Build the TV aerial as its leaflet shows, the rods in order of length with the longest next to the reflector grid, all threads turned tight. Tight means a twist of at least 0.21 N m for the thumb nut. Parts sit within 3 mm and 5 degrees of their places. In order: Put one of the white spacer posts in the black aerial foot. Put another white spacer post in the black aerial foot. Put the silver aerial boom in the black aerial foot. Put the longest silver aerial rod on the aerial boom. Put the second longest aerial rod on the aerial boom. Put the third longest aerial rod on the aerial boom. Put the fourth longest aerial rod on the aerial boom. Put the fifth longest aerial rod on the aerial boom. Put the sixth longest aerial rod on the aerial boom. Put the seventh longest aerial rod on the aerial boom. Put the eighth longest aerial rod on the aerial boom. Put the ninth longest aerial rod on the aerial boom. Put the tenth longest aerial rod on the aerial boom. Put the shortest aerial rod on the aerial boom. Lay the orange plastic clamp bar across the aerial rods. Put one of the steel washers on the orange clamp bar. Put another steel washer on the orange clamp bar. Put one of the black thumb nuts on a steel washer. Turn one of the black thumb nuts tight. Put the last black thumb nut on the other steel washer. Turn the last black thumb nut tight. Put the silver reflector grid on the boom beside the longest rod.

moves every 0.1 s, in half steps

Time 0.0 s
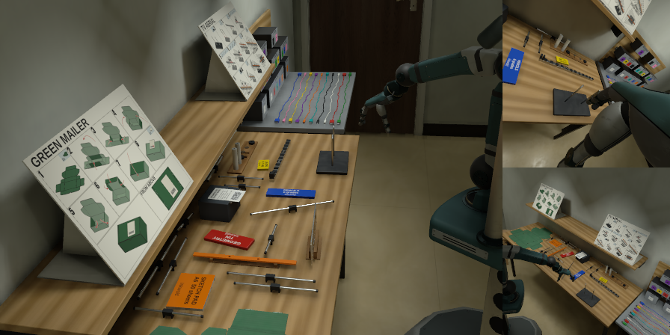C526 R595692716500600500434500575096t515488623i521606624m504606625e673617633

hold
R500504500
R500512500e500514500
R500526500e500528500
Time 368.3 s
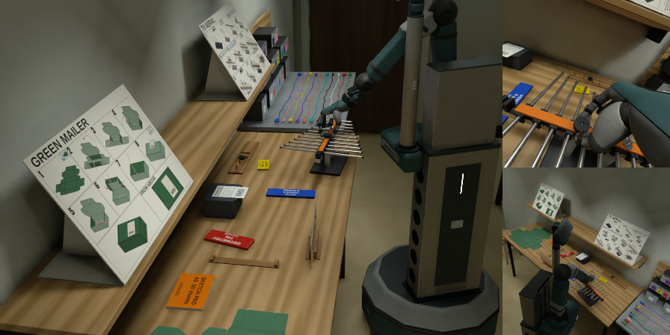C526 R556711746482592466411500546012t510529624i519568626m507544563e657604753

Rt503493500i498506499m500500506
Rt504496501i497502500m500499507
Rm500500506
Rt502500501m500500505
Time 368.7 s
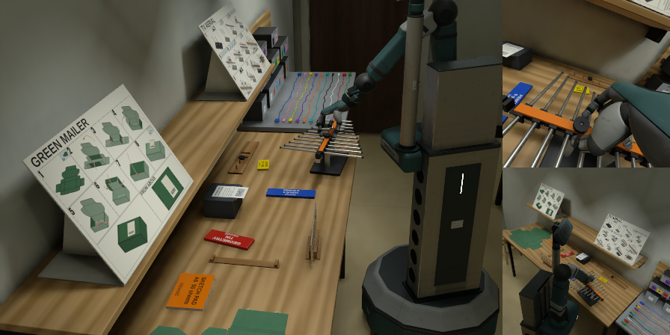C526 R556711746482592466411500546020t513522624i516572626m507543570e657604753

hold
Rt501500500
hold
Rm499500501
R500498500507492500500t501500500
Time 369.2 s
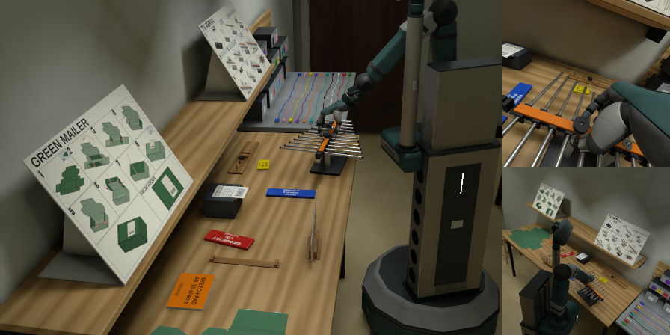C526 R556711746482592466411500546020t514522625i516571626m506543574e657604753

R498498497523472499500
R498498494538456499500
R497498492545448499500
R497498492545444499500
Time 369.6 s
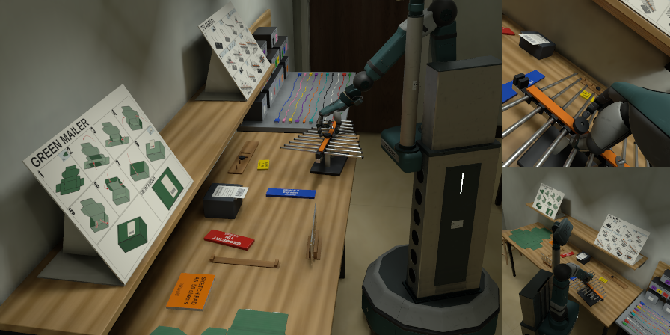C526 R556711746490599487401492515020t515522625i516571626m506543574e657604753

R499500491545444499500
R501500490545444499500
R502500492543444500500
R502500492540448499500
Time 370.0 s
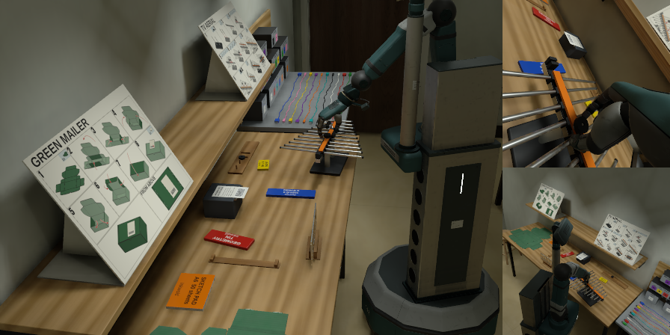C526 R556711746490598515404495473020t515522625i516571626m506543574e656604753

R500500493534456501500
R501500494524468501500
hold
hold
